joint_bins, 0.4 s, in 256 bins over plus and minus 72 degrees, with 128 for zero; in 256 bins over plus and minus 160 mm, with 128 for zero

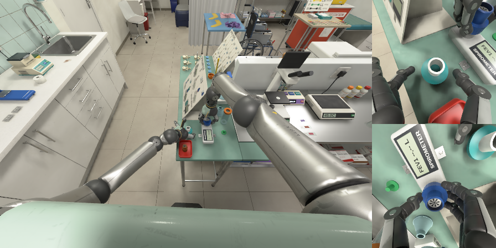R joints 72 -4 -79 11 -74 -15 29, 664 -117 67, 0 0 -100, 30 95 0, 45, tips 0 -30 144, 23 23 146, 0 32 147, -23 23 145. L joints 17 18 -43 88 -14 -42 124, 604 13 29, 61 -35 -71, -49 -87 1, 79, tips 0 49 145, 23 -103 129, 0 -48 147, -23 -103 129. Torso joints 892. Base. Camera 127 3 760, 59 2 -81, 4 -100 0

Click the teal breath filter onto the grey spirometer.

121 134 174 136 131 84 194 61 128 128 128 128 128 128 128 128 128 128 128 128 128 128 128 128 128 128 128 163 128 128 128 128 128 128 128 128 128 128 128 128 128 128 128 128
